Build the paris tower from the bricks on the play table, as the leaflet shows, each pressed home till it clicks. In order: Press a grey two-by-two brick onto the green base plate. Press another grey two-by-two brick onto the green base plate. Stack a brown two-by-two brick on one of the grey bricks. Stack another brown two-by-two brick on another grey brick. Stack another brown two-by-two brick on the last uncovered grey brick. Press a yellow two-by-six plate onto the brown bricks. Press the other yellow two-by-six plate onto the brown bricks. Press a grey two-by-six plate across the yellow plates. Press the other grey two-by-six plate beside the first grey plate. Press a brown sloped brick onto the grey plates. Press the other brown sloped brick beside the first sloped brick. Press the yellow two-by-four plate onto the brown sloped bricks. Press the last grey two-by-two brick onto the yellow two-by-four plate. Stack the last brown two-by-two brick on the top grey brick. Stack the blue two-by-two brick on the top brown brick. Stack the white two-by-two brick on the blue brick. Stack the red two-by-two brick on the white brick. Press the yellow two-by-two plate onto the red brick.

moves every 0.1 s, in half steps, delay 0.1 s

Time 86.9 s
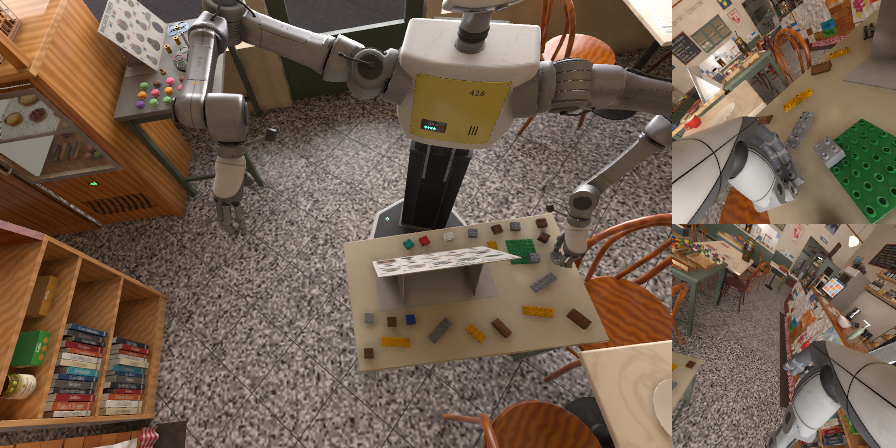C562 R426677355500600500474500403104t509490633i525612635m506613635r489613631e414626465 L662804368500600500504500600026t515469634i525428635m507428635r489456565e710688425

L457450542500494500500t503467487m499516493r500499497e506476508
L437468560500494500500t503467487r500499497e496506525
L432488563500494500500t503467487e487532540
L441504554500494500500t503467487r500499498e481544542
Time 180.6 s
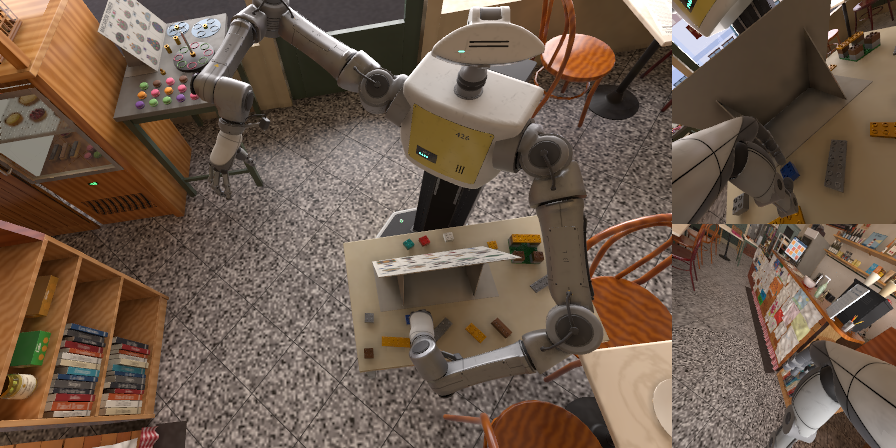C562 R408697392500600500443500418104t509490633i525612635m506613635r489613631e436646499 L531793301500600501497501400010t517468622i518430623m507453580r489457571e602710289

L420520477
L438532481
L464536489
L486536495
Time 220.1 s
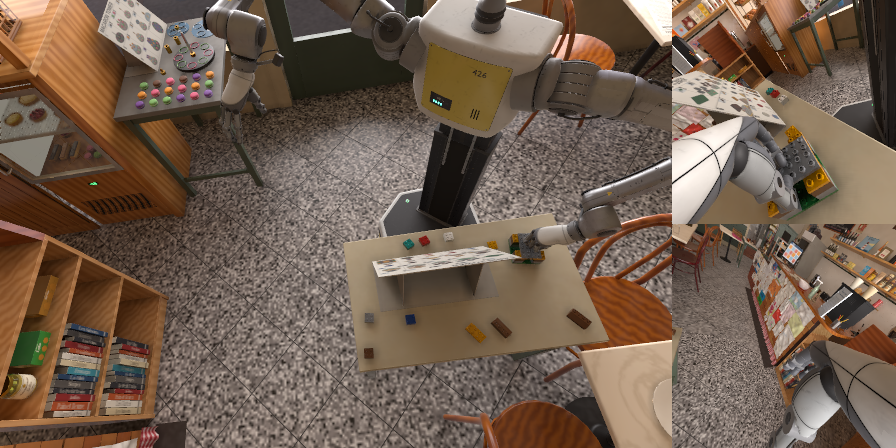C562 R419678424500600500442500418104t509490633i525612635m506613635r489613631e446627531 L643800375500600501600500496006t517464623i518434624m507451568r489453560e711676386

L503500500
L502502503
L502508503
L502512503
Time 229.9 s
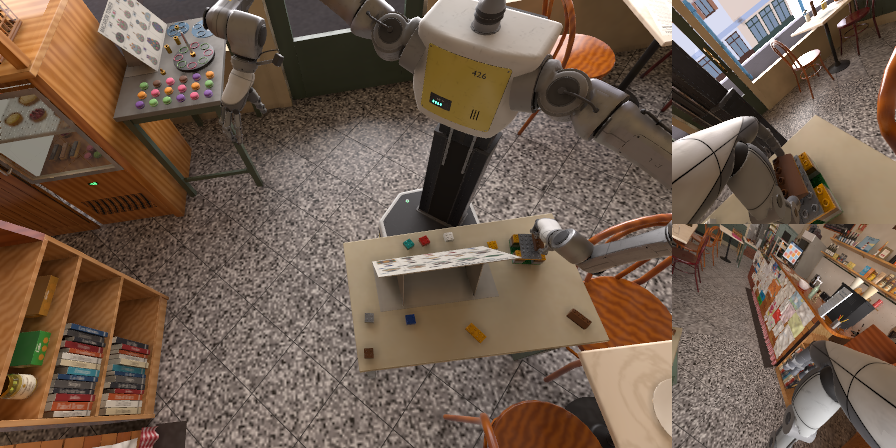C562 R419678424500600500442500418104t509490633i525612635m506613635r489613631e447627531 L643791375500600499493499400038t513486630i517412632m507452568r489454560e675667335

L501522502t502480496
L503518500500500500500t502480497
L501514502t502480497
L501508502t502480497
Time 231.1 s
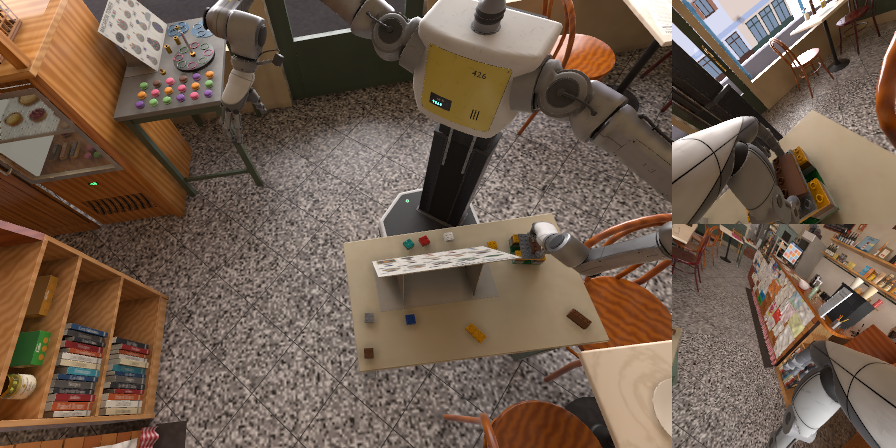C562 R419678424500600500442500418104t509490633i525612635m506613635r489613631e447627531 L643796375500600500493500400038t513486630i517412632m507452568r489454560e673672334

L506500501t502480496
L506500505t502480497
L504500505t502480497
L500500503t502480497
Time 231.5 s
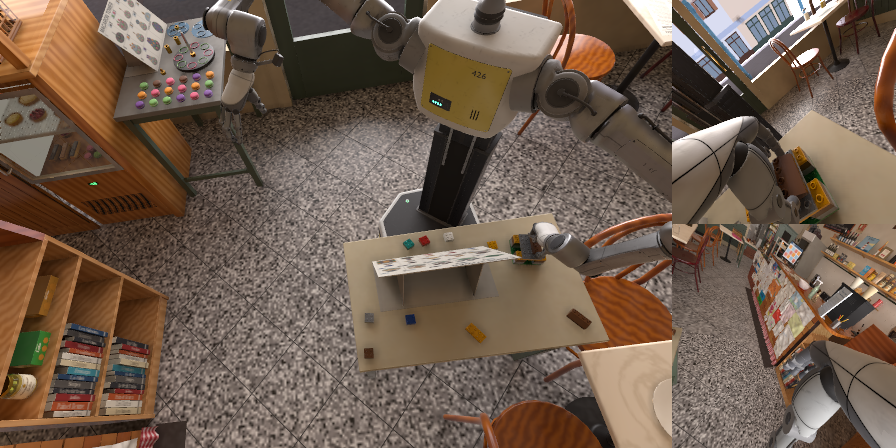C562 R419678424500600500442500418104t509490633i525612635m506613635r489613631e447627531 L644796375500600500493500400038t513486630i517412632m507452568r489454560e674671334

L498502501t502480496
L498504501t502485498i501515498
Lt500495500i500505500
L500500500t500500501i500500501
Lt500501501i500499501
L501496502t500500501i500500501
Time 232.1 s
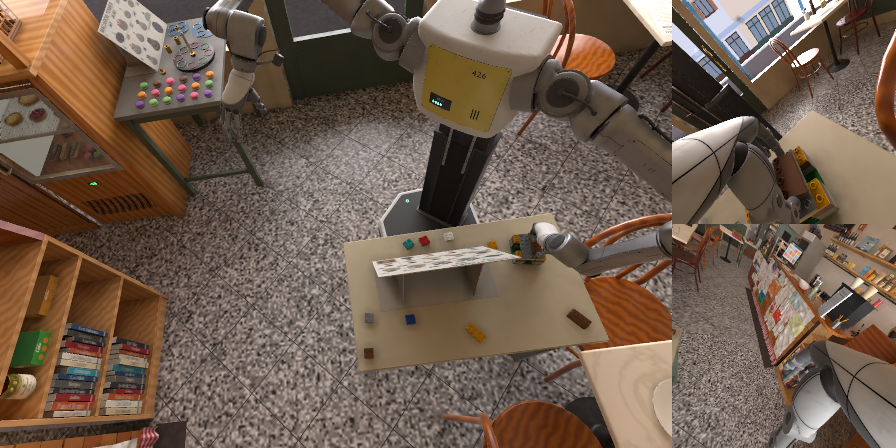C562 R419678424500600500442500418104t509490633i525612635m506613635r489613631e447627531 L644797375500600500493500400040t513487631i517411632m507452568r489454560e673672334

L501486502t500500501
L501478502i500501501
L502476503t500499501
L501480504t500501499i499499498m499501512r500503511
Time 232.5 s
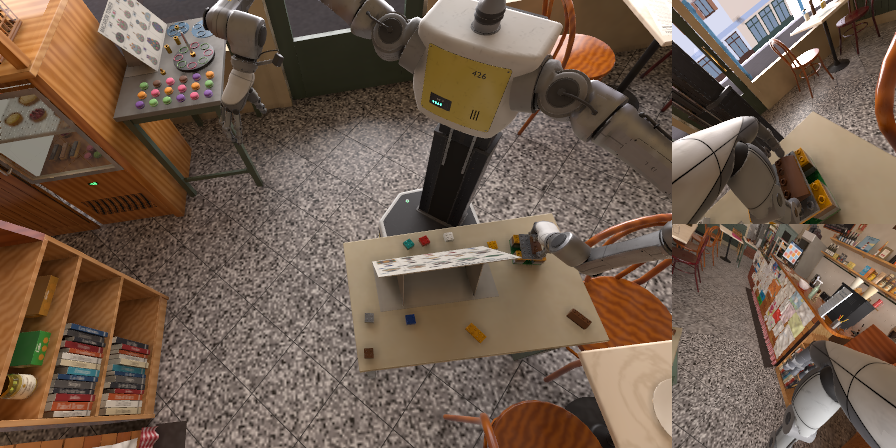C562 R419678424500600500442500418104t509490633i525612635m506613635r489613631e447627531 L644794375500600500493500400041t512488632i517411633m507452568r489454560e675668335

L502486503t501498494i499503494
L503492500t502494491i500506491
Lt502491491i500509492
Lt502490495i501509496
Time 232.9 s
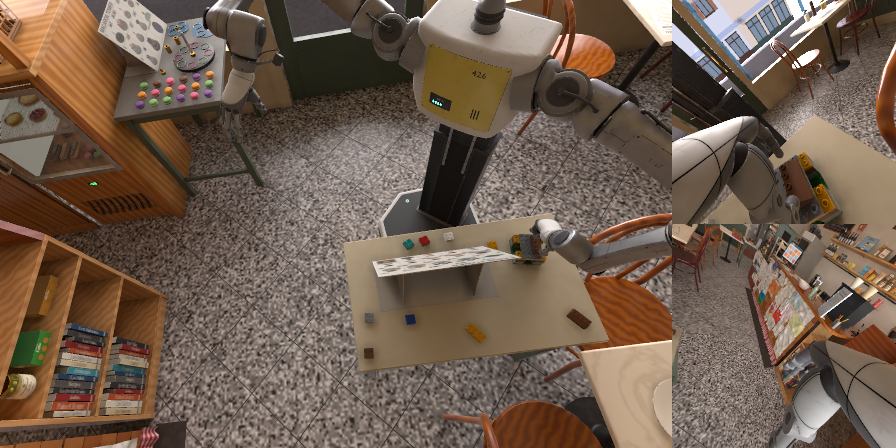C562 R419678424500600500442500418104t509490633i525612635m506613635r489613631e447627531 L644791375500600500493500400033t514484625i516416626m506453579r489457571e675667335

L500500503500502500500t502492498i501510499
Li501510500
L501502502i501505500
Lt501497500i501506500
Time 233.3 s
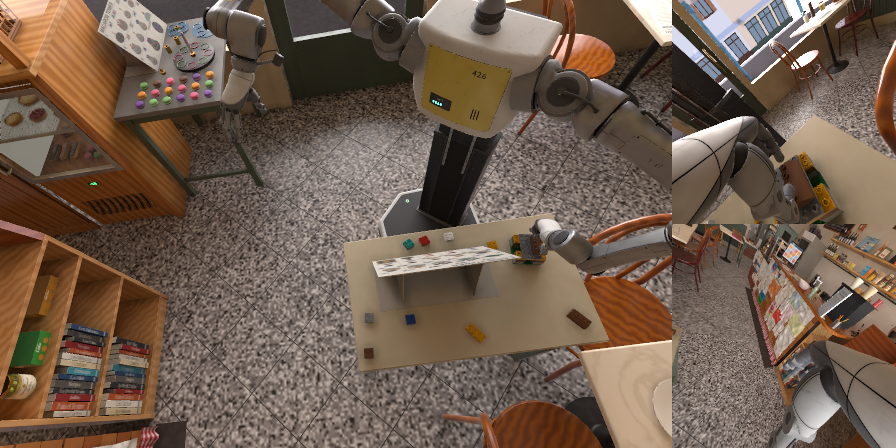C562 R419678424500600500442500418104t509490633i525612635m506613635r489613631e447627531 L644791375500600500492500400019t516475622i518427624m506453580r489457571e675667335

L501502502t501496500
L501504502
L501504502t501496500
L501504502t501496500
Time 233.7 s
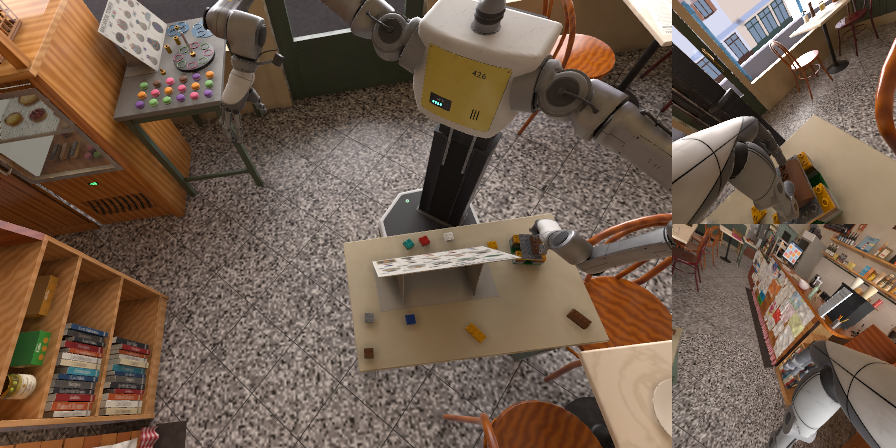C562 R419678424500600500442500418104t509490633i525612635m506613635r489613631e447627531 L644792375500600500492500400013t516471622i518431624m506453580r489457571e675668335

L501504502t500499500i500503499
Lt500494499i501508497m501500499r500499498
L501502502t500498501i499500500m500500501r500499500
Lt500496499i500503499m501500500r500500499
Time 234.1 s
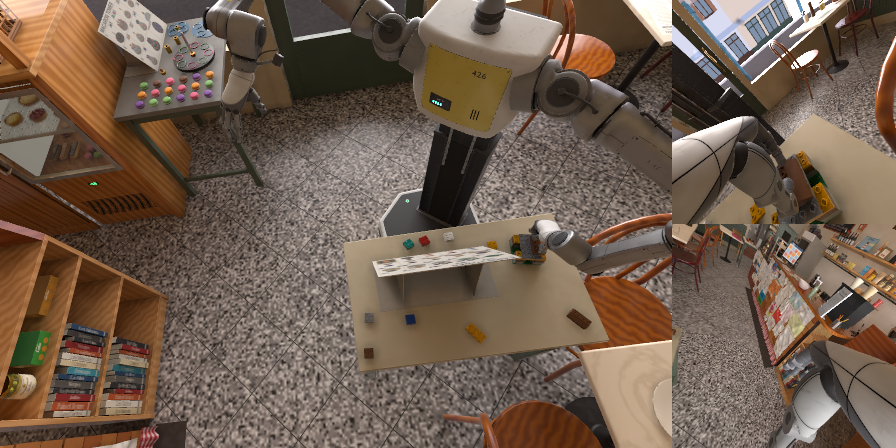C562 R419678424500600500442500418104t509490633i525612635m506613635r489613631e447627531 L644793375500600500492500400006t517467622i519436622m507453579r489456570e675669335

Lt500501500i499496501m500500501r500500501
L500500500t500501500
Lr500500501
hold
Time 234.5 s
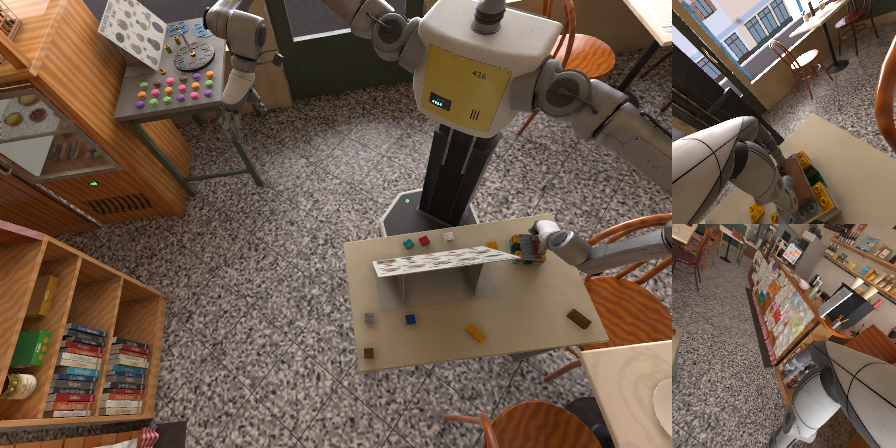C562 R419678424500600500442500418104t509490633i525612635m506613635r489613631e447627531 L644793375500600500492500400007t517466622i518432623m507453580r489456571e674669335

L501500502
L503506500
L503514500
L503516500
L501514502
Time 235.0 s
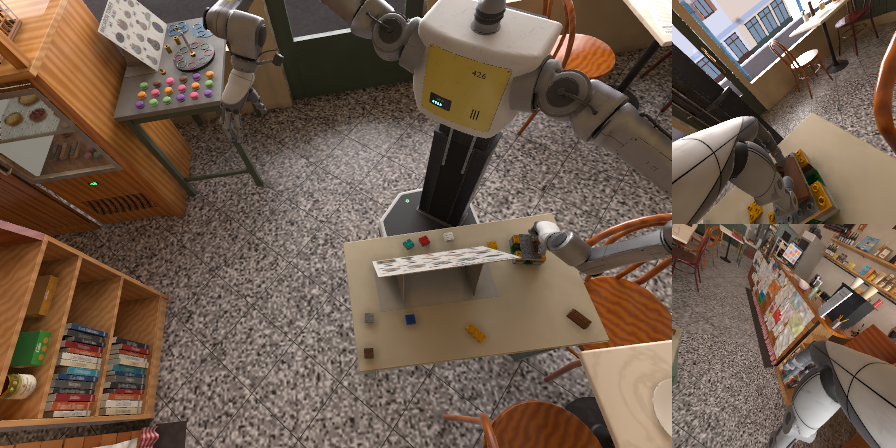C562 R419678424500600500442500418104t509490633i525612635m506613635r489613631e447627531 L644795375500600500492500400008t517466622i518432623m507453580r489456571e674671335

L501512502
L500518500i500499501
L500524500t500499500i500501500
L502526499t500495500i500504500m500500498r500500498
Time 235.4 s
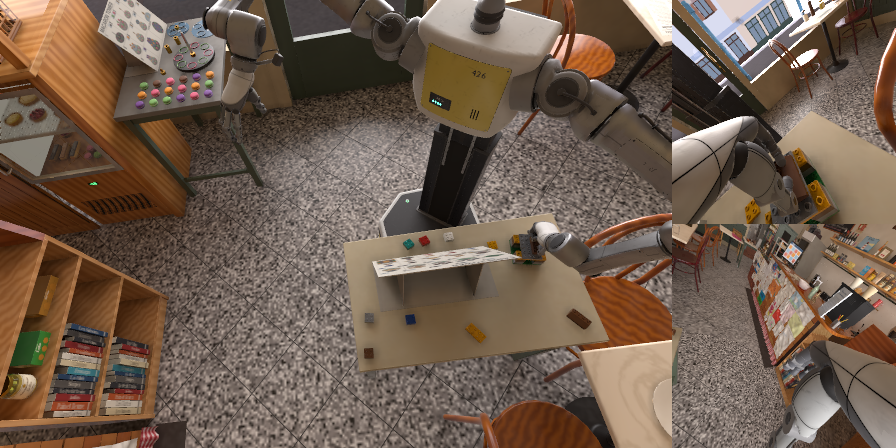C562 R419678425500600500442500418104t509490633i525612635m506613635r489613631e447627531 L644797375500600500492500400007t517466621i519434621m507453580r489456571e673672335

Lt500490499i501509498m500500496r500500497
L500520497t501484497i502513496r500500497
Lt501486497m500500497r500500497
Lt500492500i501503499m500500497r500500497
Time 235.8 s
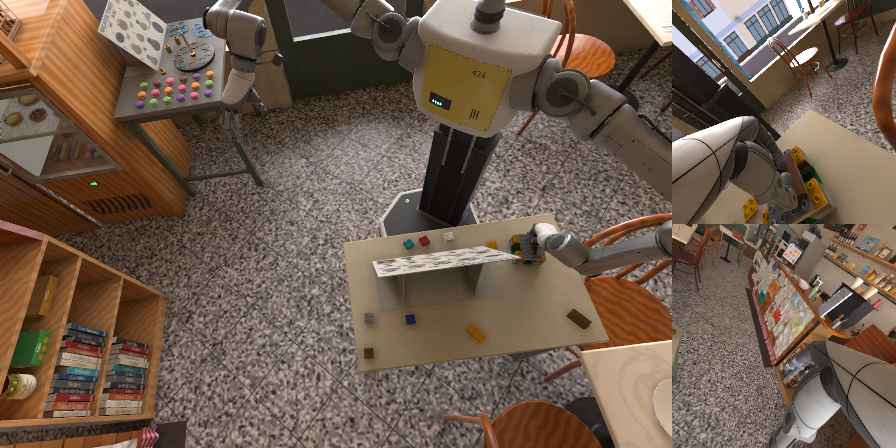C562 R419678424500600500442500418104t509490633i525612635m506613635r489613631e447627531 L644798374500600499492499400000t519457617i520444618m507453576r489456568e673673335

L501512504t498501503i499497502m500500497r500500497
L501498504t499504504i499494503m500500497r500500497
L501486504t498505504i498493503m500500497r500499497
L500484503t498506503i499494503m500500497
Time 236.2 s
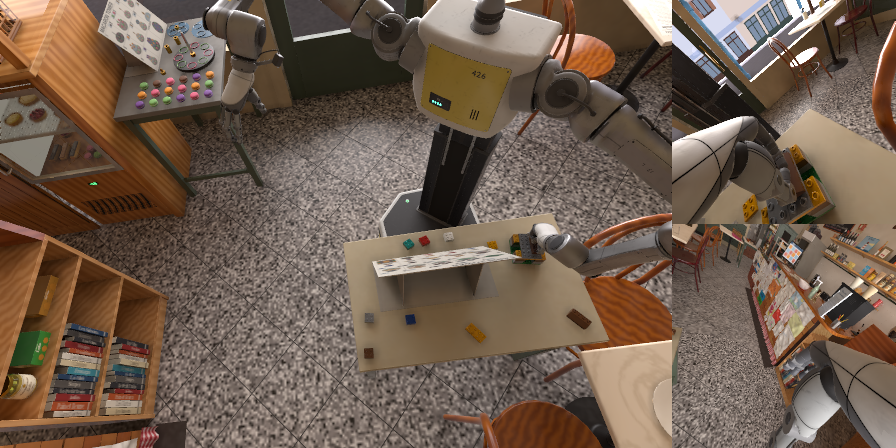C562 R419678424500600500442500418104t509490633i525612635m506613635r489613631e447627531 L644797375500600499492499400000t518458619i520440620m507453573r489456565e674672335

L501484502t499507502i499493503m500500507r500501506
L501488502r500501506
Lm500500508r500501506
L501498502r500500503
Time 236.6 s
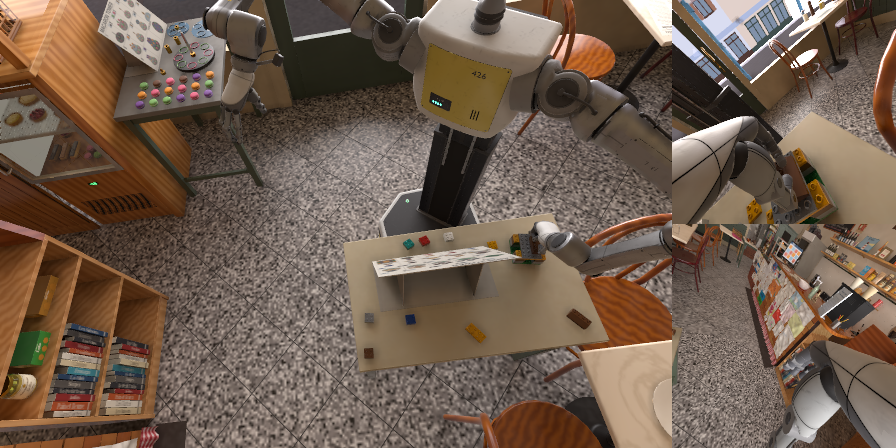C562 R419678424500600500442500418104t509490633i525612635m506613635r489613631e447627531 L644795375500600500492500400006t517465622i518432624m507453578r489457569e674670335

Lt500501500
L500488500t499505500i499496500
L502470499t499508500i499493499
L510460483500496500500t498510500i498490499
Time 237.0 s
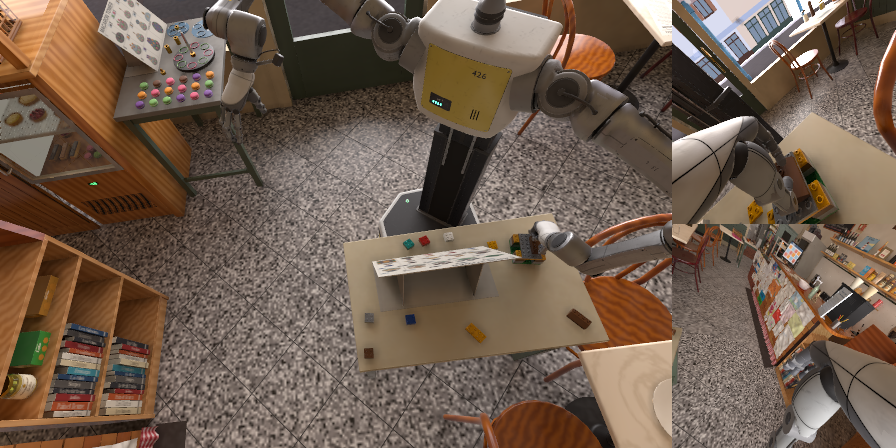C562 R419678424500600500442500418104t509490633i525612635m506613635r489613631e447627531 L644793375500600500492500400011t517468622i518430624m507453580r489457571e676667336

L519462458500488500500t498511500i498489500
L528472434500478500500t498511503i499489503
L536486418500470500500t497512506i499490506
L539494408500466500500t497512509i500489509
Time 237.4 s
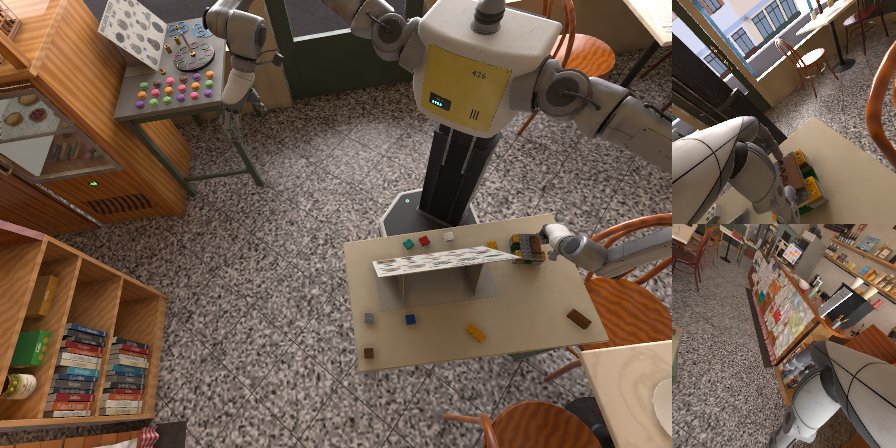C562 R419678424500600500442500418104t509490633i525612635m506613635r489613631e447627531 L648786364500600500504500400030t514481624i516416625m507453580r489457571e682659341

L539498406500464500500t498510509i501494509
L539500406498464501500t498507506i500497506
L540502407498464501500t499503503i500497503
L540502410497464500500
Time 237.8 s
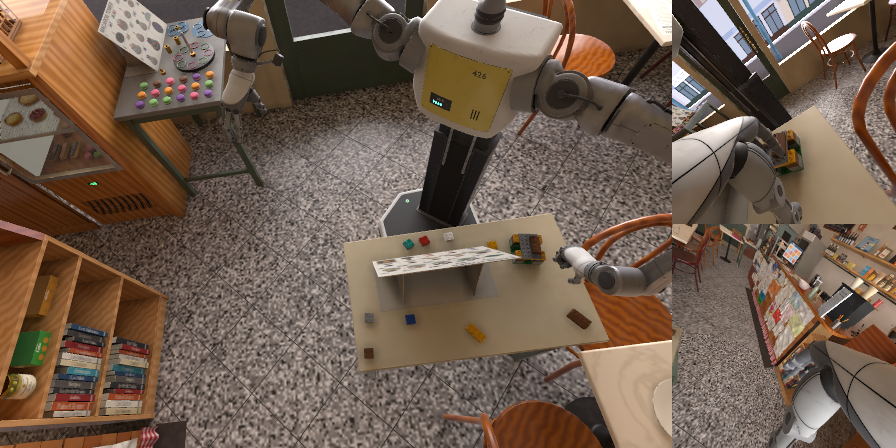C562 R419678424500600500442500418104t509490633i525612635m506613635r489613631e447627531 L656785343500600501530501405047t511493634i516408635m507453580r489457571e684659343

L539502408497464500500i500498500
L538512411497464500500
L535524414497464500500e482546483
L530540430497468500500
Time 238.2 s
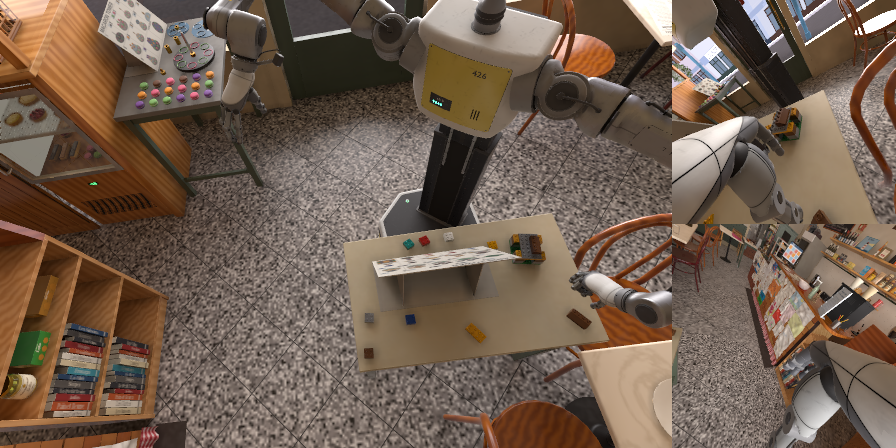C562 R419678424500600500442500418104t509490633i525612635m506613635r489613631e447627531 L664787324499600501554501416049t511494634i516405636m507453580r489457571e683666341

L520552450497474500500t500499500
L512554473498482497500
L506548491498490497500
L503534500
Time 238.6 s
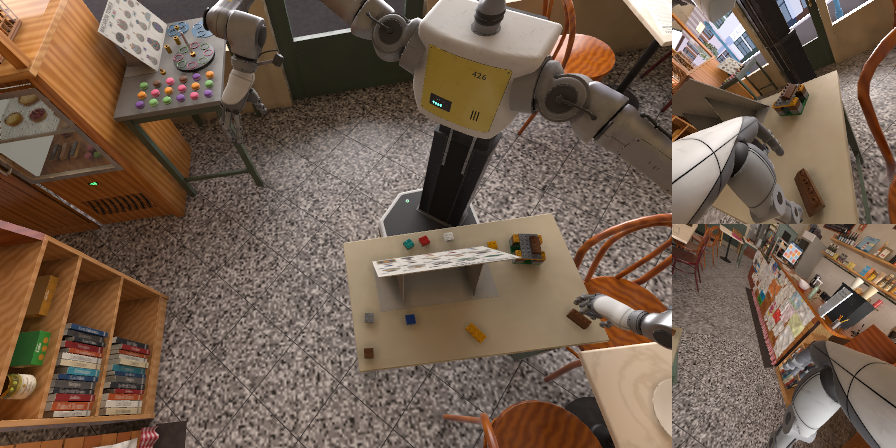C562 R419678424500600500442500418104t509490633i525612635m506613635r489613631e447627531 L668797314500600501568501427048t511493634i516405636m507453580r489457571e679679340

L500520503497498500500
L498510501
L500504503
hold
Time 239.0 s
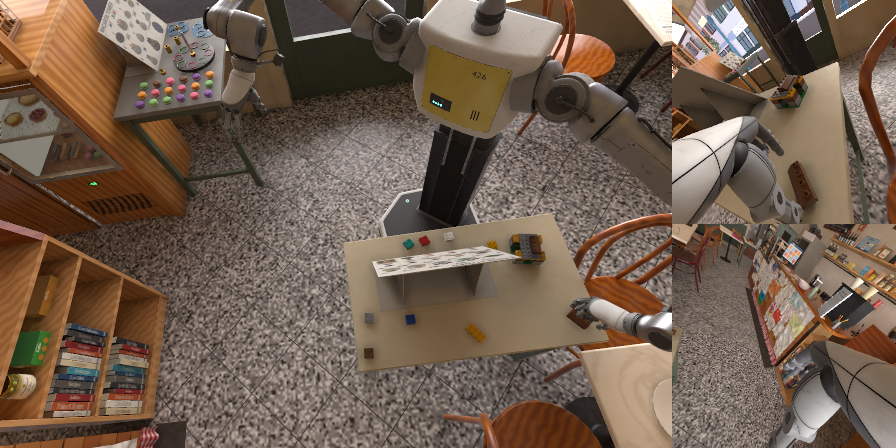C562 R419678424500600500442500418104t509490633i525612635m506613635r489613631e447627531 L668802313500600500569500428048t511493634i516405636m507453580r489457571e678682340

hold
hold
hold
hold
L500498503
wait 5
L500508503
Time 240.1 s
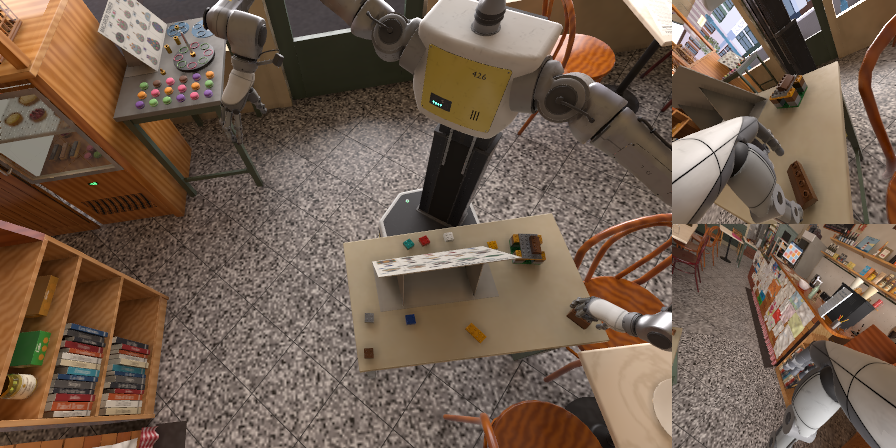C562 R419678424500600500442500418104t509490633i525612635m506613635r489613631e447627531 L668802314500600500569500428048t511493634i516405636m507453580r489457571e679682340

L500518503
L500524503
L500526500
L498526501500500500500
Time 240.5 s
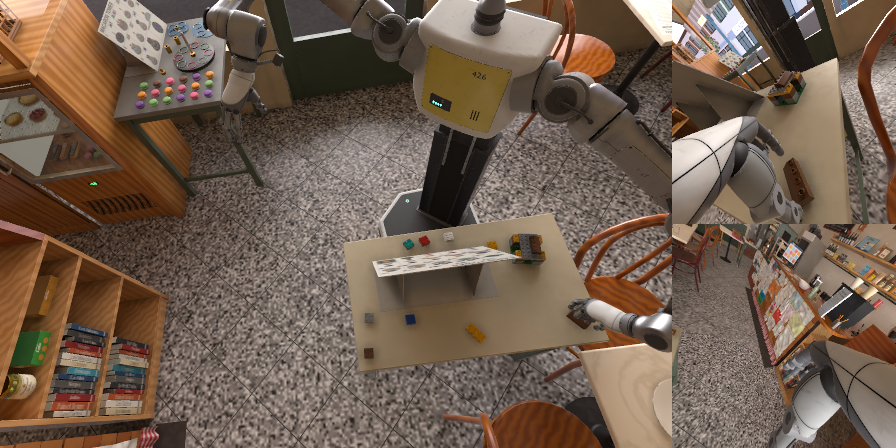C562 R419678424500600500442500418104t509490633i525612635m506613635r489613631e447627531 L668807314500600500569500428048t511493634i516405636m507453580r489457571e677687340

L500522503
L500516503
L501510502t500501500i500501499
L501506502t501498498i500504496
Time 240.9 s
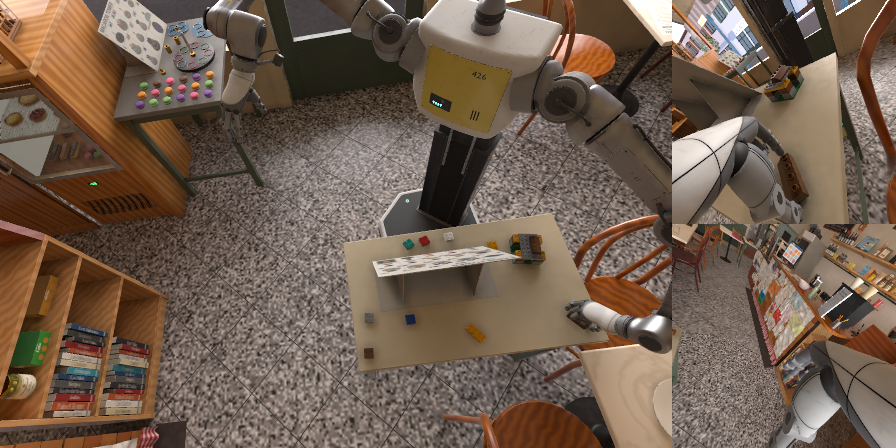C562 R419678424500600500442500418104t509490633i525612635m506613635r489613631e447627531 L668811314500600500569500428048t511493634i516405635m507453580r489457571e675692341

Li500505495
Lt501497497
Lt501496497i500501500
Lt500492499i500507500m500500499r500500499
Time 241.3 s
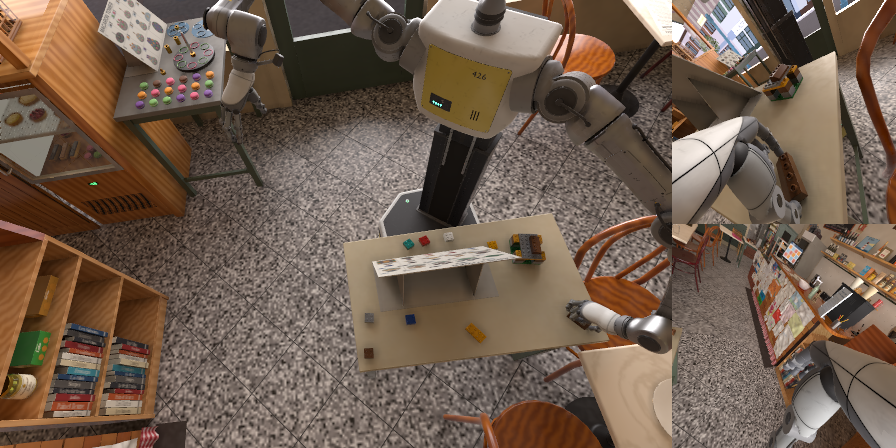C562 R419678424500600500442500418104t509490633i525612635m506613635r489613631e447627531 L668812314500600500569500428042t512489631i516410631m507453580r489457571e675692341

Lt500500499i500501499m499500501r500499500
L500496503t500498500i500502500m499500500
L500482503t500490499i501508500m500500498r500500498
L498464501t501482498i502515499m500500496r500500497
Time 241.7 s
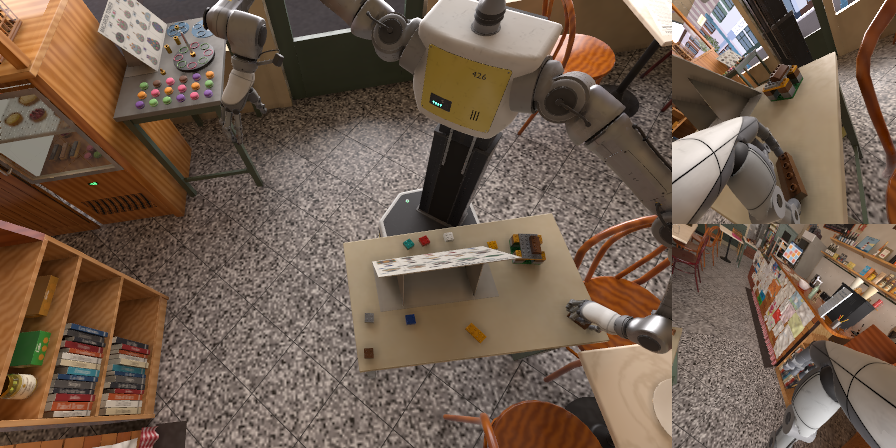C562 R419678424500600500442500418104t509490633i525612635m506613635r489613631e447627531 L668810314500600500569500428039t513488631i516411631m506453579r489456571e676690341

L491444504500506500500t501483498i502516498r500500497
L482434509500512500500t501482497i502517497m500500497r500500497
L456436518500520500500t501482497i501517497m500500497r500500497
L433444531501528502500t501482497m500500497r500500497
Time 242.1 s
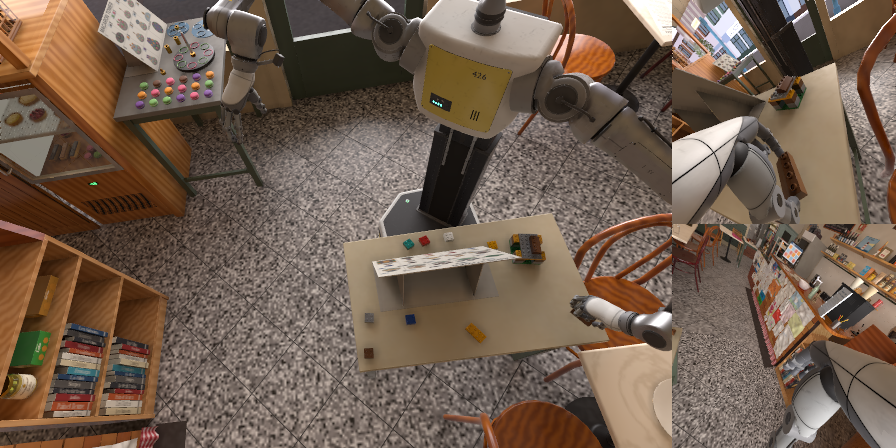C562 R420678424500600500442500418104t509490633i525612635m506613635r489613631e447627531 L663798315501600499563499422037t513486631i517412631m507453575r489456566e679676339

L425456547503530500500t501483497m500500497r500500497
L430466563503530500500t501483497m500500497r500499497e492458489
L442472579503532500500t501483497m500500497r500499497e494464492
L456476588503532500500t501483497m500500497e496468495
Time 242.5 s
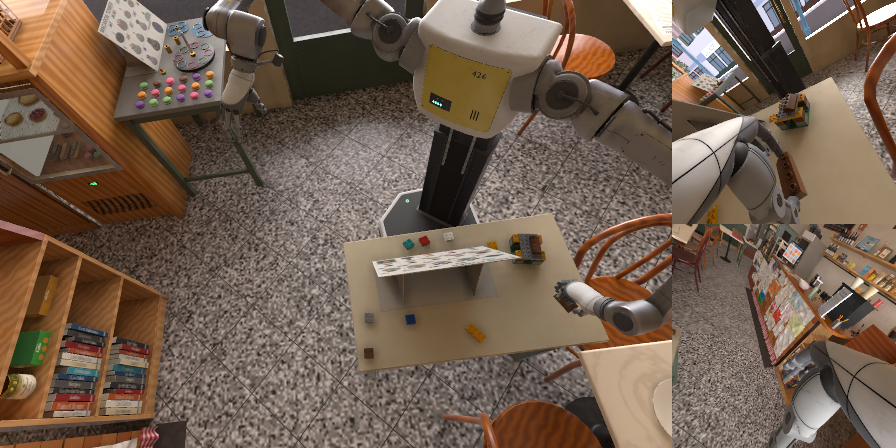C562 R419678424500600500442500418104t509490633i525612635m506613635r489613631e447627531 L649790328501600499543499410038t513486631i516412631m507453571r489455563e678665338

L467480595501532502500t501483497m500499497r500499498
L473482598501532502500t501483497
L476484601503532500500t501483498r499499499
L477484600503530500500t501483498m500499499r499499499
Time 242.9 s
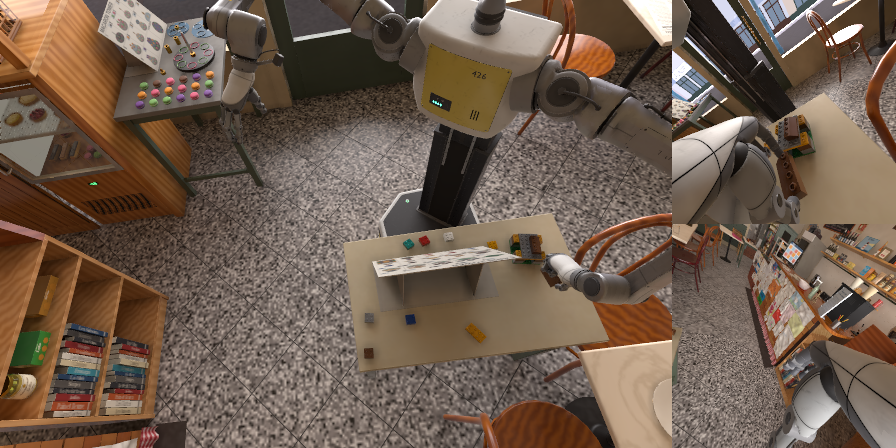C562 R419678424500600500442500418104t509490633i525612635m506613635r489613631e447627531 L642786348500600499520499402038t513486630i516412631m507452568r489454561e679660338

L479486601503530500500t501484498
L479488598503530500500t501483498i502516498
L482496589503528500500t501483498
L484506575504524499500t500483498
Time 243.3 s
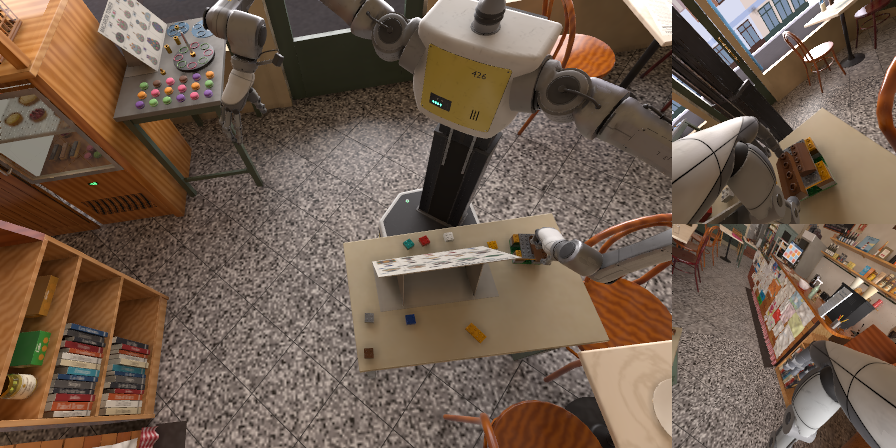C562 R419678424500600500442500418104t509490633i525612635m506613635r489613631e447627531 L638784369499600499499499400039t513486631i517412631m507451568r488454560e676661335

L490518550503514498500t501483497i501516497e479538486
L495526526502506499500t501483497e486536491
L500524513t501483497
L501516504t501483497
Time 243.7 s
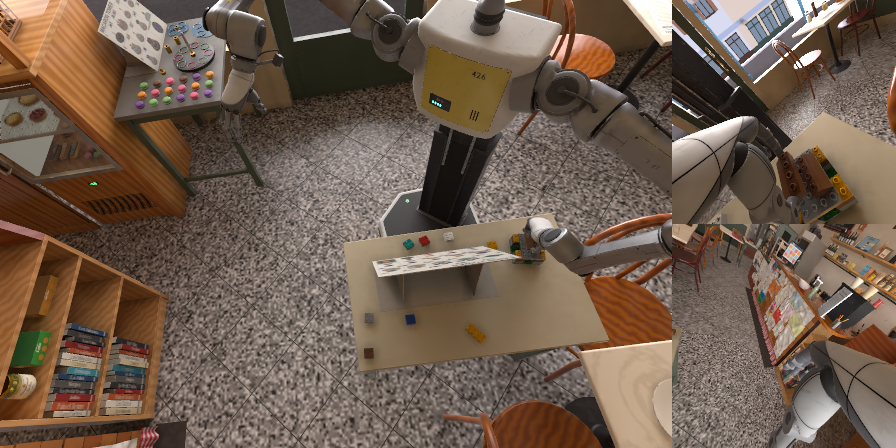C562 R419678424500600500442500418104t509490633i525612635m506613635r489613631e447627531 L636789376500600500492500400038t513486631i517412631m507451568r488454560e672668333

Lt501483498
L501502502t501483498
Lt501483498
Lt501483498
L501500502t501483498i501515498
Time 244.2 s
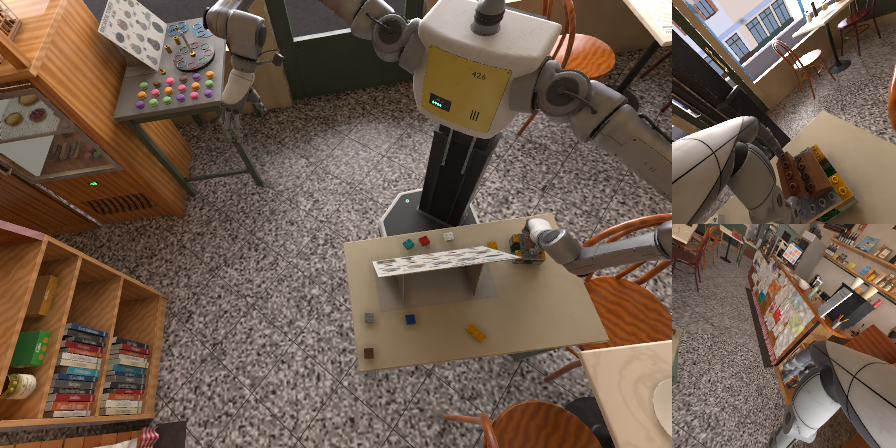C562 R419678424500600500442500418104t509490633i525612635m506613635r489613631e447627531 L636790376500600500492500400039t513487631i517413631m507451568r488454560e672669333

L500510503t501483498
L497520502498498501500t501483498
L498522501t501483498
L501520502t501483497
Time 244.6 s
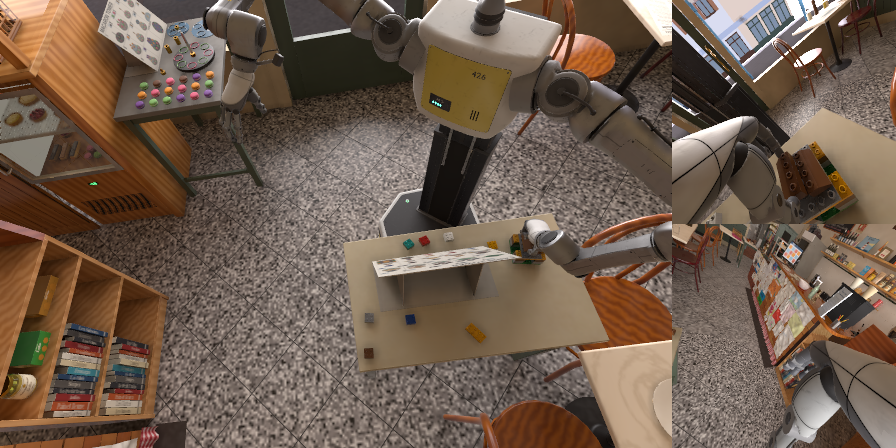C562 R419678424500600500442500418104t509490633i525612635m506613635r489613631e447627531 L636794376500600500493500400039t513487631i517412631m507451567r488454560e670672332

L501514502t501483497i501516497
L501510502t501483497
L504506502t501483497
Lt501483498
